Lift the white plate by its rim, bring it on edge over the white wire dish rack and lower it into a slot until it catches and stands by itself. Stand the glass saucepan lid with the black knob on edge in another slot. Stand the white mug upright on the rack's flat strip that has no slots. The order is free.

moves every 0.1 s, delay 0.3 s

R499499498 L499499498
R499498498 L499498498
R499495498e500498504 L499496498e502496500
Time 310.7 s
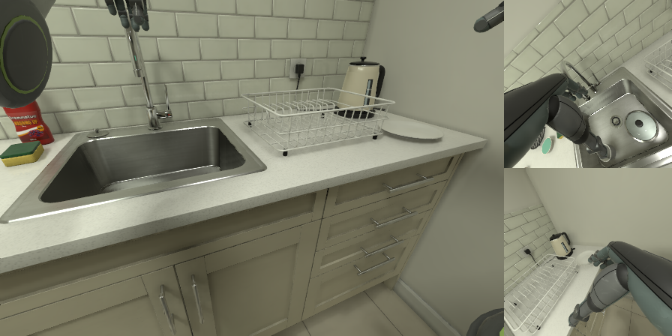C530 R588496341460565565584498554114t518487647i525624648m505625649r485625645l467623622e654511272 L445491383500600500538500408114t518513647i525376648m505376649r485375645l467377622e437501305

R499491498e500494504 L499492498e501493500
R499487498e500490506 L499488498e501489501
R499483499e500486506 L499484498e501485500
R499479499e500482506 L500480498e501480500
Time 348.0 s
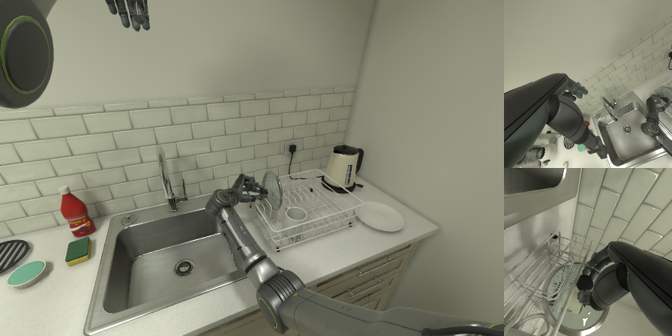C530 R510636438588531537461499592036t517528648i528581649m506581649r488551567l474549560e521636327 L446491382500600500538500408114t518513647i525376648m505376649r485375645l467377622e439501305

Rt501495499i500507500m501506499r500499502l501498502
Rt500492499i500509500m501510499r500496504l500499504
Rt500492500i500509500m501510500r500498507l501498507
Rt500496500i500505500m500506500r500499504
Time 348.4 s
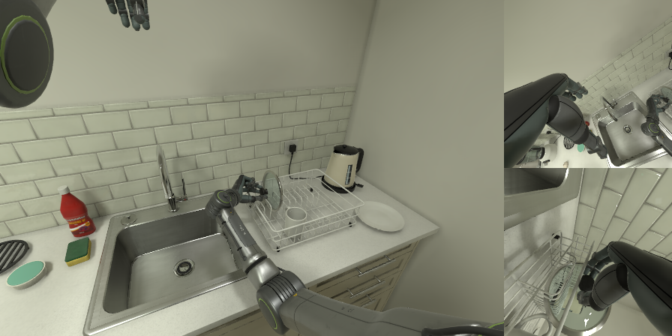C530 R510637437588531537461500592041t518525648i528585649m507584649r488551567l474549561e521637326 L446491382500600500538500407114t518513647i525376648m505376649r485375645l467377622e439501304

Rm500501500r500500503l500500502
Rr500500502l500500502
Rr500500502
Rr500500502
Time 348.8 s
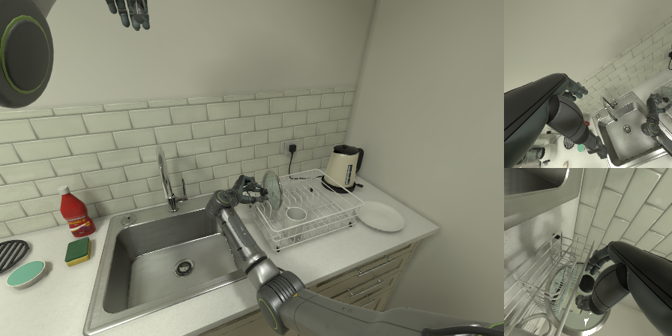C530 R510637437588531537461500592056t518519647i528593649m507593649r488548575l474547568e521637326 L446491382500600500538500407114t518513647i525376648m505376649r485375645l467377622e439501304

Rr500500502l500500502
Rr500500503
Rl501500502
hold
R498497498
R495496497
R488492494
R481487490
R473480487
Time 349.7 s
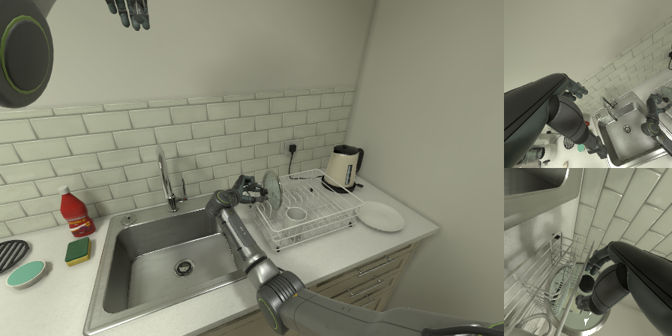C530 R510636437588531537461500592056t518519647i528593649m507593649r488548579l475547571e521636326 L446491382500600500538500408114t518513647i525376648m505376649r485375645l467377622e439501304

R467474485
R467472486
R472476487
R482482491
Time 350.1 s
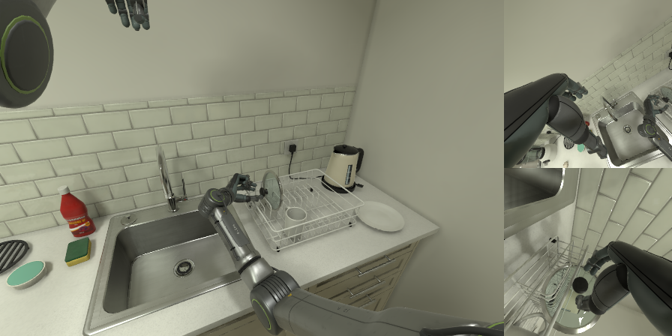C530 R502631434588531537461500592056t518519647i528593649m507593649r488548579l475547571e515634325 L446491382500600500538500408114t518513647i525376648m505376649r485375645l467377622e439501304

hold
hold
hold
hold
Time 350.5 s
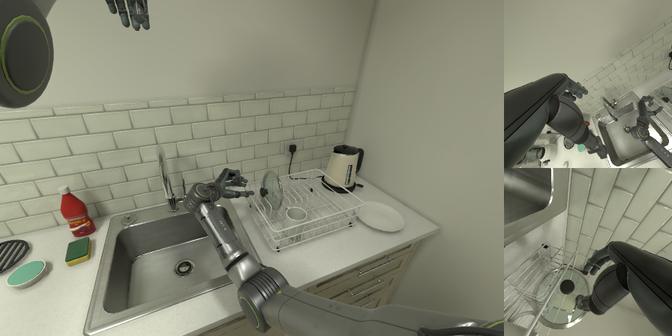C530 R495625431588531537461500592056t518519647i528593649m507593649r488548579l475547571e510631325 L446491382500600500538500408114t518513647i525376648m505376649r485375645l467377622e439501304

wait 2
Rt499497501i499504501m500495498
Rt500487502i497515502m499476485
Rt500477501i494521501m499462462
Rt501478500i494524498m500469452
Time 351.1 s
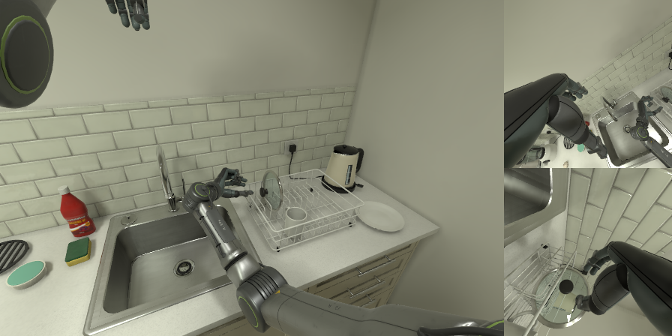C530 R495625431588531537461500592057t518519647i528593649m507592649r488548579l475547571e510631325 L446491382500600500538500408114t518513647i525376648m505376649r485375645l467377622e439501304

Rt500482498i493516497m501485463
Rm501497479
Rm501500490
hold
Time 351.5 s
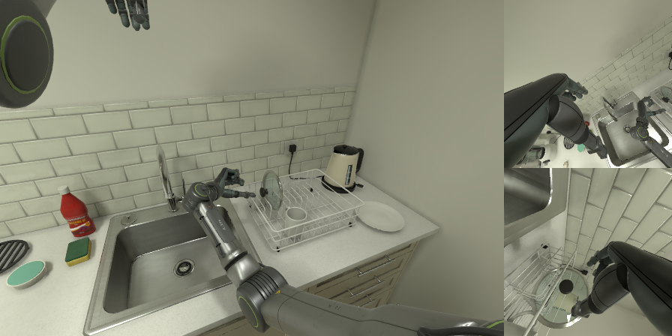C530 R495625431588531537461500592075t518494649i521620649m507553603r488548579l475547571e510631325 L446491382500600500538500408114t518513647i525376648m505376649r485375645l467377622e439501304

hold
hold
hold
hold
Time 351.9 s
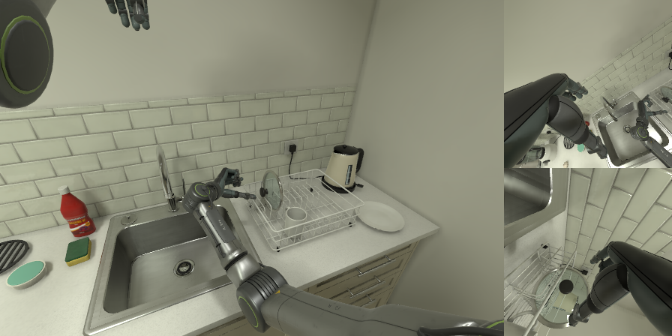C530 R495625431588531537461500592083t518487647i518624648m508552588r488548579l475547571e510631325 L446491382500600500538500408114t518513647i525376648m505376649r485375645l467377622e439501304

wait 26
R504496495501501502500t500504501i500495501
R511493490502503504500t500508501i500492501
R522488483504505507500t500511501i500490501
R533484476506507510500t500511500i500490500
R545482470508509513500t500510500i500490500
R553480466510511515500t500510500i500490500
R560482465512512516500t500510500i500490500
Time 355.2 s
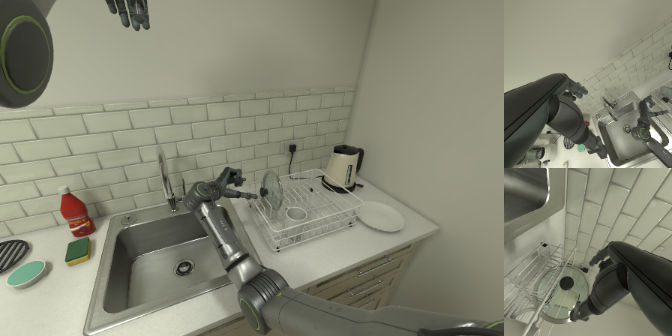C530 R499623428587534535464495593068t518498648i518614649m508552588r488548579l475547571e512634322 L446491382500600500538500407114t518513647i525376648m505376649r485375645l467377622e439501304

R563484465513512516500t500511500i500489500
R566488467514512515500t500510500i500489500
R568491470514511514500t500510500i500489500
R570495473515510514500t500509500i500489500
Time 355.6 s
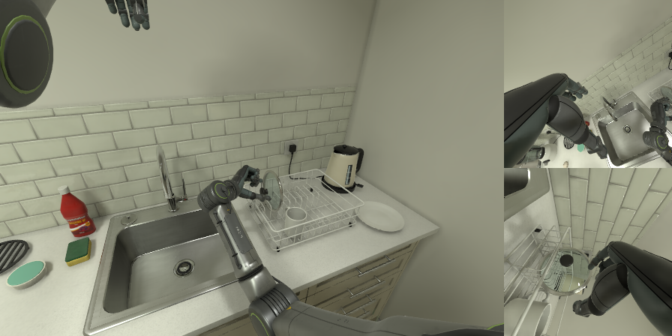C530 R516618418583546530477479595048t518510648i518600649m508552588r488548579l475547571e521643318 L446491382500600500538500408114t518513647i525376648m505376649r485375645l467377622e439501304

R571499476515510514500t500510500i500489500
R572503479516509514500t500510500i500489500
R573506482516508513500t500510500i500495500
R573510486516506512500t500509500i500495500
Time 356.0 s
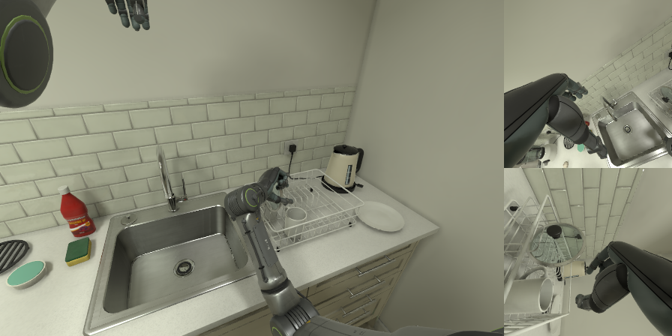C530 R538616408578555530493461592029t518523648i518586649m508552588r488548579l475547571e537651315 L446491382500600500538500407114t518513647i525376648m505376649r485375645l467377622e439501304

R573513489515505512500t500504500i500496500
R572516491515504511500i500498500
R571518494515503511500t500508498i501492498m500500499r500500499l500500499
R570521496515502511500t500502500i500499500m499500500r500499500l500499500
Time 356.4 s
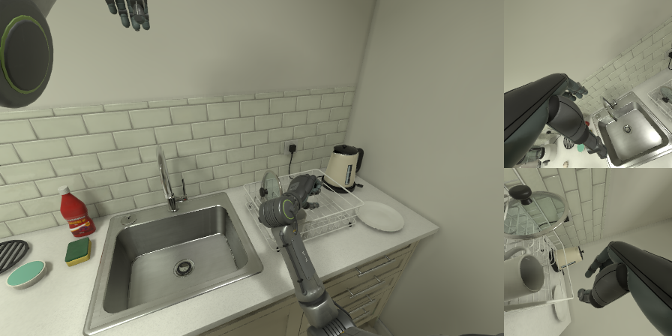C530 R562619404571562534507446584013t518534648i518577649m508552588r488548579l475547571e563656312 L446491382500600500538500407114t518513647i525376648m505376649r485375645l467377622e438501304

R569524499514501511500t500504499i500496499r500500499
R568527501514500511500t500498501i500503501m500500501r500500501
R567529504514499512500t500498500
R565532507513497512500
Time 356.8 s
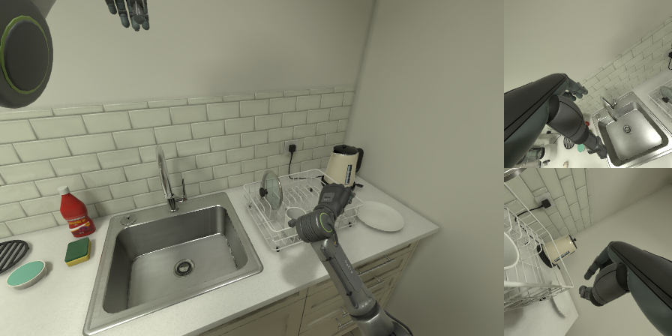C530 R585626403564564543518434573006t518539648i519573649m507552588r488548578l475546571e596654303 L445491382500600500538500408114t518513647i525376648m505376649r485375645l467377622e438501305

R563534509513496513500i499501500l500501500
R558537511512496512500
R551539513511496512500
R540538513509496509500
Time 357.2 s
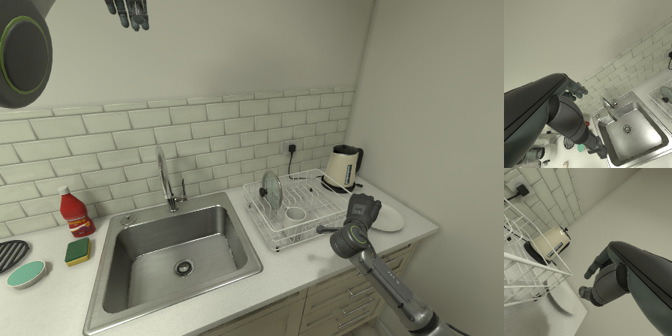C530 R606636406554565553526427563009t518537648i519574649m508552589r488548579l475546571e622645292 L445491382500600500538500407114t518513647i525376648m505376649r485375645l467377622e437501305

R530535512506497507500
R518527509504498504500
R509519506
hold
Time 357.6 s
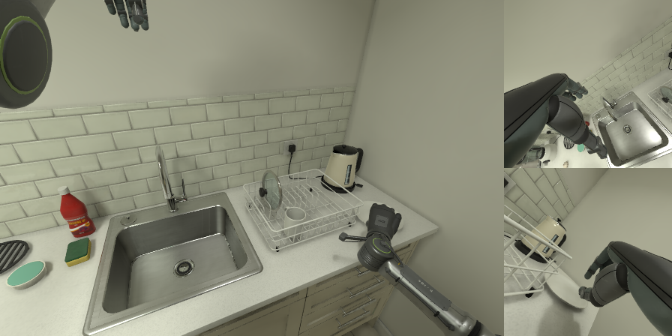C530 R622649411544564563533424555009t518537648i518575649m508552589r488548579l474547571e632639286 L445491383500600500538500407114t518513647i525376648m505376649r485375645l467377622e437501305

R500503501
hold
hold
hold
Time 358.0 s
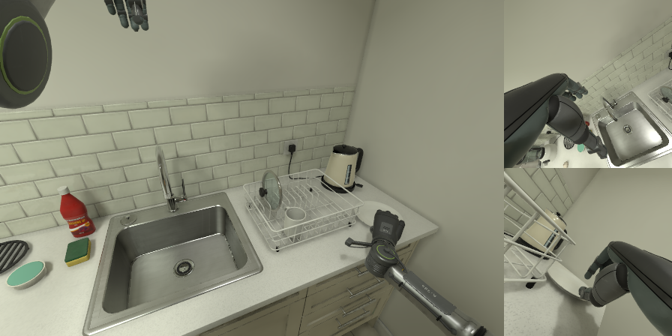C530 R626656413541564565534423554009t518537648i518575649m508552589r488548579l474547571e631640285 L445491383500600500538500407114t518513647i525376648m505376649r485375645l467377622e437501305

hold
hold
R499498498
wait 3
R500502500
R500507501
R502514502
R503519504
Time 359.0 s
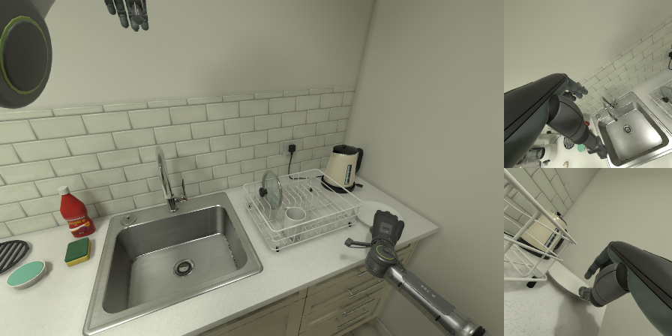C530 R626656414541564565534423554009t518537648i518575649m508552589r488548579l474547571e631640285 L445491383500600500538500408114t518513647i525376648m505376649r485375645l467377622e437501305

R504520505
R505519506
R505513507500500501500
R505508508
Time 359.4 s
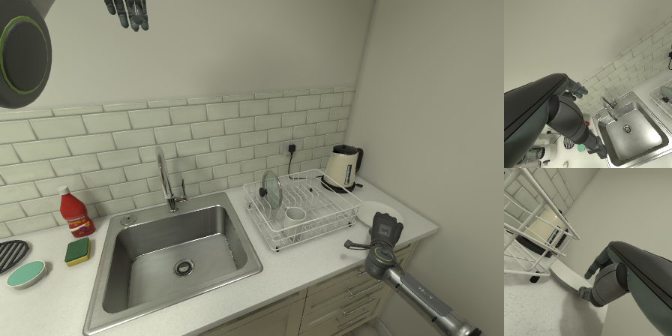C530 R627661415541564565534423554009t518537648i518575649m508552589r488548579l474547571e628643285 L445491383500600500538500408114t518513647i525376648m505376649r485375645l467377622e437501305

R505503508
R507501508
R507500509
R507500509t499496501
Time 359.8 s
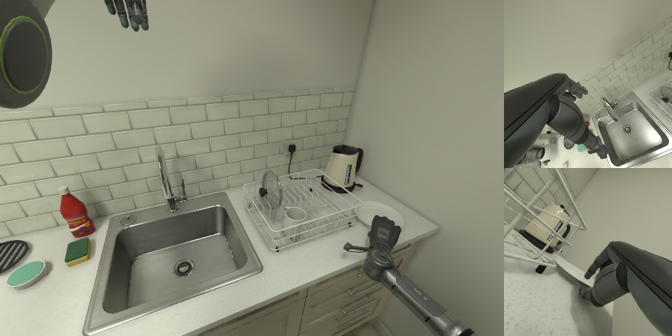C530 R628665418541564565535423554007t518539647i518575649m508552589r488548579l474547571e627643287 L445491383500600500538500408114t518513647i525376648m505376649r485375645l467377622e437501305

R505500507
R504500505t499495502
Rt499494502
R502500501
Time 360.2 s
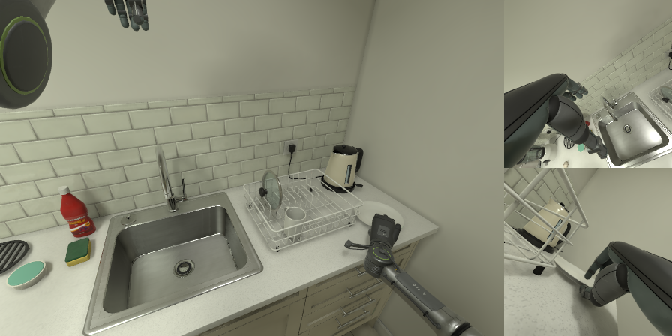C530 R630665421541564565535424554006t518540647i518575649m508552589r488548579l474547571e627642290 L445491383500600500538500408114t518513647i525376648m505376649r485375645l467377622e437501305

Rt500493502
hold
Rt500492502
hold
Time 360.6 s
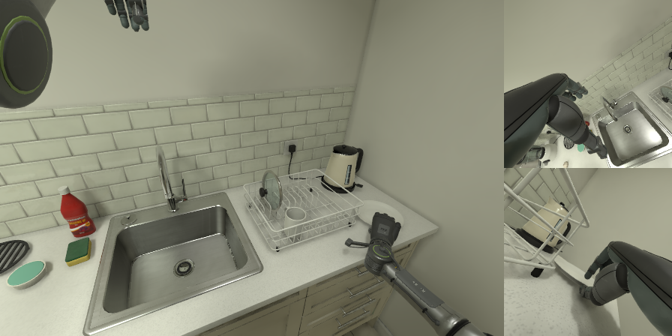C530 R631665422541564565535424554007t518539648i518575649m508552589r488548579l474547571e627642291 L445491383500600500538500408114t518513647i525376648m505376649r485375645l467377622e438501305

Rt500498500i501497500
Rt500499500i501495500
hold
Ri500495500
Ri500496500
Ri500495500
Ri501495500
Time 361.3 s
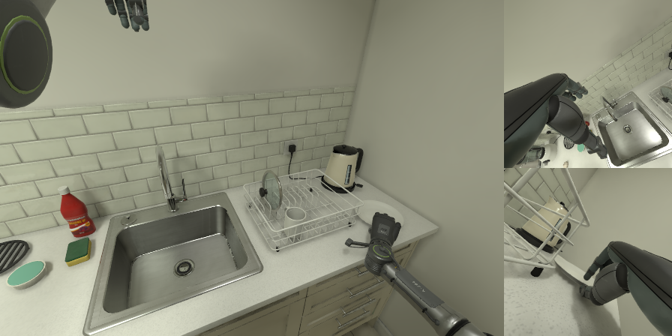C530 R631666422541565565535424554003t518541647i519570649m508552589r488548579l474547571e627642291 L445491383500600500538500407114t518513647i525376648m505376649r485375645l467377622e438501305

Ri501495500
Rt500501500i501497499r500500499
Rt501512496i502488494m500500497r500500497l501500498
Rt502524491i504478488m500500496r500500496l501500497
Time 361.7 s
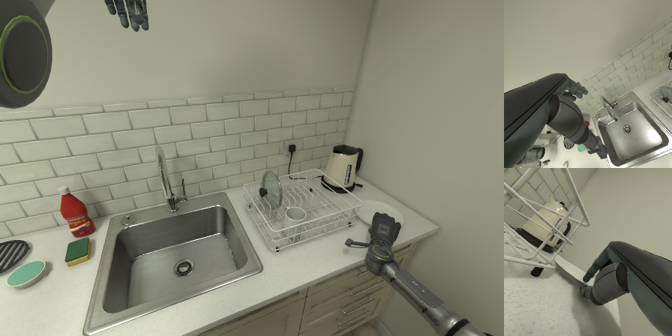C530 R631666422541564565535424554000t518541647i520564650m508552589r488548579l474547571e627642291 L445491383500600500538500408114t518513647i525376648m505376649r485375645l467377622e437501305

Rt503531486i505472484
R499495499i505474485m500500496r500500496l501500497
R500491499499500500500m500500496l501501497
R501484500498500501500i505474485m500500496r500500497
